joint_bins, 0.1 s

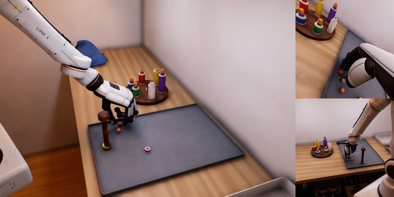R joints 2 9 136 -88 19 102, 544 -58 37, -1 0 -100, 87 -50 -1, 20, tips 21 46 176, 33 87 178, 9 87 178, -14 57 94, -30 55 85. Torso joints 521. Base. Camera 112 -676 603, 58 62 -53, 73 -68 1

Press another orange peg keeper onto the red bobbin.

128 130 128 121 128 135 37 128 128 128 128 128 128 128 128 128 128 128 128 128 128 128 128 128 128 128
